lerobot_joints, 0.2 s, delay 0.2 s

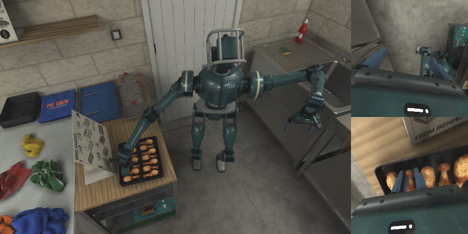R joints 61 45 -44 39 -132 83 58, 558 -567 841, 6 -20 -98, -95 -32 0, 26. L joints -1 111 16 110 115 -95 24, 351 411 1099, 0 0 -100, 0 -100 0, 110. Torso joints 379. Base. Camera 1118 -125 1998, -67 -12 -73, -11 99 -6
{"right_j1.pos": 61.5, "right_j2.pos": 45.0, "right_j3.pos": -43.8, "right_j4.pos": 39.1, "right_j5.pos": -131.7, "right_j6.pos": 83.5, "right_j7.pos": 58.4, "right_grip.pos": 23, "left_j1.pos": -1.5, "left_j2.pos": 111.1, "left_j3.pos": 15.8, "left_j4.pos": 109.8, "left_j5.pos": 114.7, "left_j6.pos": -95.3, "left_j7.pos": 24.2, "left_grip.pos": 100, "t1.pos": 379.2, "forward.pos": 0.0, "left.pos": 0.0, "turn_left.pos": 0.0}

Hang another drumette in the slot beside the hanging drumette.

{"right_j1.pos": 61.5, "right_j2.pos": 45.0, "right_j3.pos": -43.8, "right_j4.pos": 39.1, "right_j5.pos": -131.7, "right_j6.pos": 83.5, "right_j7.pos": 58.4, "right_grip.pos": 20, "left_j1.pos": -1.5, "left_j2.pos": 111.1, "left_j3.pos": 15.8, "left_j4.pos": 109.8, "left_j5.pos": 114.7, "left_j6.pos": -95.3, "left_j7.pos": 24.2, "left_grip.pos": 100, "t1.pos": 379.2, "forward.pos": -0.1, "left.pos": -0.2, "turn_left.pos": 0.0}
